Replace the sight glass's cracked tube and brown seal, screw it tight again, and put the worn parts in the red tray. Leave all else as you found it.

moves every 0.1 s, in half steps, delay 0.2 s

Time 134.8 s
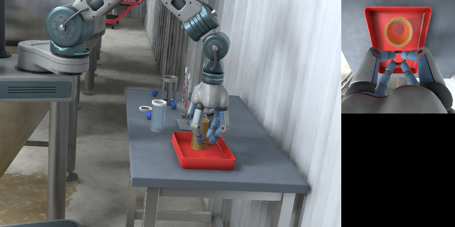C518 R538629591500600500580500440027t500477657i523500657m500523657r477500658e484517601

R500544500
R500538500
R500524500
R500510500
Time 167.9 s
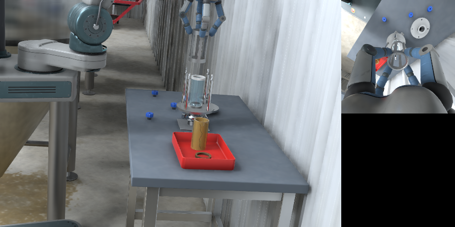C518 R533566662500600500600500510051t500465657i535500657m500535658r464500657e466499634

R503542494
R500528500
hold
R500502500
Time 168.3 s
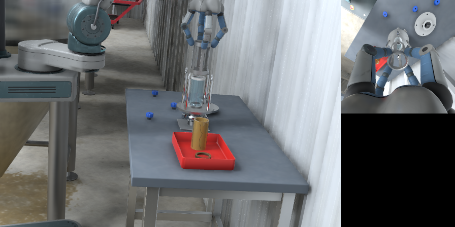C518 R534575660500600500600500510051t500465657i535500657m500535658r464500657e467499633

R500498500
hold
hold
R500502500
R500504500
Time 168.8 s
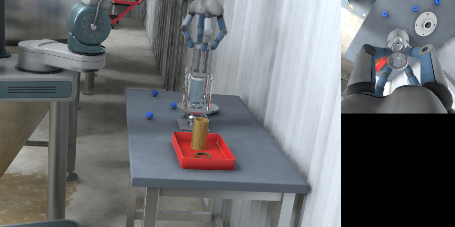C518 R534575660500600500600500510051t500465657i535500657m500535658r464500657e467499633

R500506500
R498506500
R498506500
R500506500
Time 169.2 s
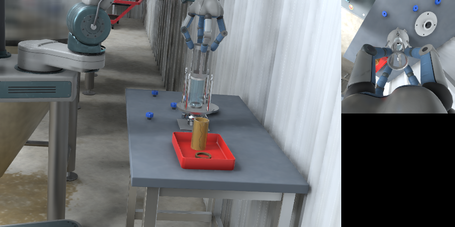C518 R534576660500600500600500510051t500465657i535500657m500535658r464500657e467500633

R500506500
R500508500i481501493r519501493
R500508500
R500506500
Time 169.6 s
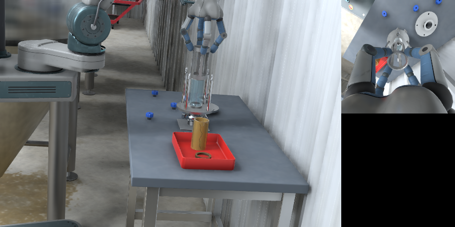C518 R534578660500600500600500510051t500465657i535500657m500535658r464500657e468500633

hold
hold
hold
R500512500
R500526500
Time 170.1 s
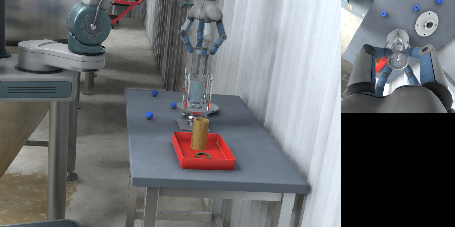C518 R534579660500600500600500510051t500465657i535500657m500535658r464500657e468500633

R500542500
R500552500
R498562498
R498566500
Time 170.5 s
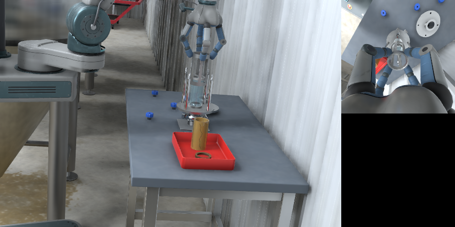C518 R534586660500600500600500509051t500465657i535500657m500535658r464500657e470501634

R500558500
R500546500
R500532500i481501493r519501492
R500520500i481501493r519501492
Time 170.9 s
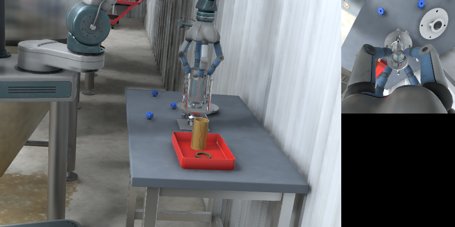C518 R534599660500600500600500510051t500465657i535500657m500535658r464500657e474503635

Ri481501493r519501493
R498502498i481501493r519501493
Ri481501493r519501493
R500498500i481501493r519501493
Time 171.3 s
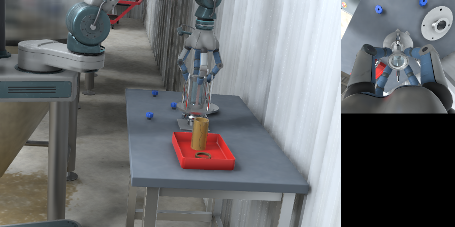C518 R534603660500600500600500510051t500465657i535500657m500535658r464500657e475503636

Ri481501493r519501493
Rt500506499i490501497m500489497r510501497
R500500500t500500501i500500499m500500499r499500500
Rt500498500i502500500m500502500r498500500
Rt500496499i504500500m500504500r496500500
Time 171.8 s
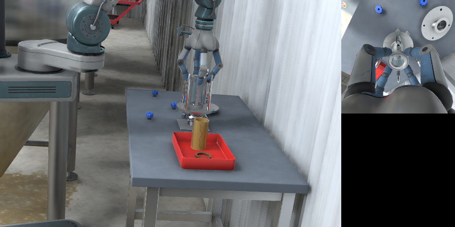C518 R534603660500600500600500510052t500464657i535500658m500536658r464500657e475503636

Rt500490499i511500500m500511500r490500500
Rt500490500
Rt500494500i507500500m500507499r494500500
Rm500502499
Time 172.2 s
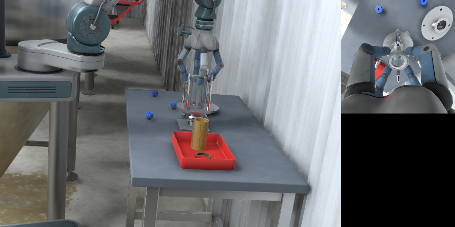C518 R534603660500600500600500510067t500457657i543500658m500543658r457500657e475503636

R500492500
R500478500
R500458500e486496488
R498440500
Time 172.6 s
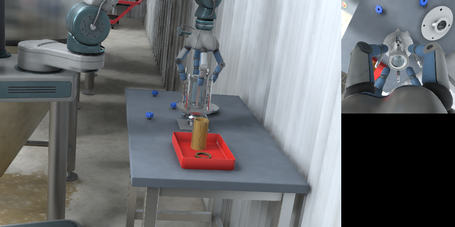C518 R534601660500600500600500510075t500453657i547500658m500547657r453500657e474503636

R501434506
R505438520
R511452541
R514468563
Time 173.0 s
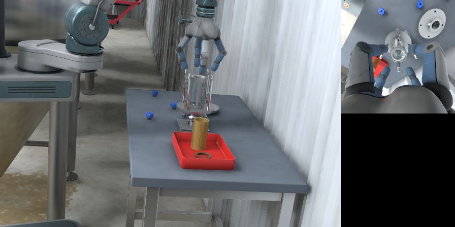C518 R534589661500600500600500510075t500453657i547500658m500547657r453500657e470501634

R519488584
R523510596
R523532596
R522548592
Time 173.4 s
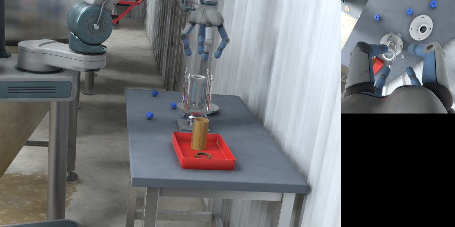C518 R537584675500600500600500510075t500453657i547500658m500547657r453500657e476503644

R521562584
R518574574
R514584561
R512590549
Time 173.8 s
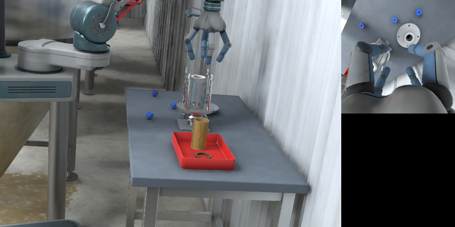C518 R542595693500600499600501509075t500453657i547500658m500547657r453500657e484511658

R509590535
R505586524
R504572512
R503554506e515530506
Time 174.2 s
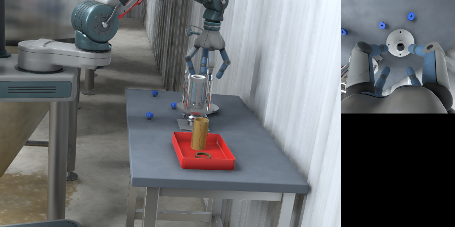C518 R544613703500600499600500509075t500453657i547500658m500547657r453500657e491519666

R500534500e508518501
R500514498e504508499
hold
R500500500
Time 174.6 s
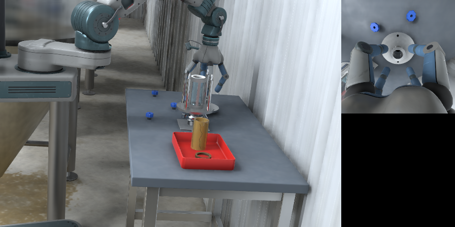C518 R544623704500600500600500509075t500453657i547500658m500547657r453500657e493523667

hold
hold
hold
hold
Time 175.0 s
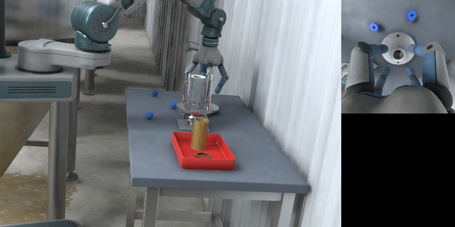C518 R544624704500600500600500510075t500453657i547500658m500547657r453500657e493523667

hold
R498512500
R498526500
R498538502
R500542500
R500536500
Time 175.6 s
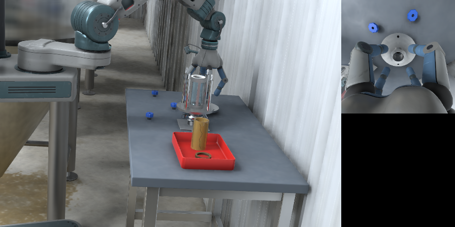C518 R544628704500600500600500510075t500453657i547500658m500547657r453500657e494525668

R500526500
R500512500
hold
hold
